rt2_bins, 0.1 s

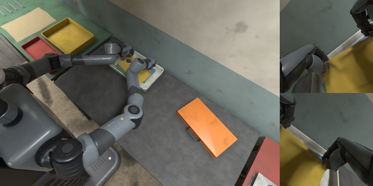R 767 -6 68, 21 -1 -98, 98 2 21, 0, tips 17 33 123, 23 46 123, 6 42 122, -14 43 57. L 752 172 68, 20 0 -98, -98 -1 -20, 0, tips 19 -47 119, 25 -61 125, 6 -54 123, -14 -43 56. Base. Camera 194 -430 977, 36 32 -88, 67 -74 0

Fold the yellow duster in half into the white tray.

0 130 128 125 128 127 128 255 128 128 128 128 128 128 128 128 128 128 128 128 130 128 126 128 127 129 255 128 128 128 128 128 128 128 128 128 128 128 128 128 128 128
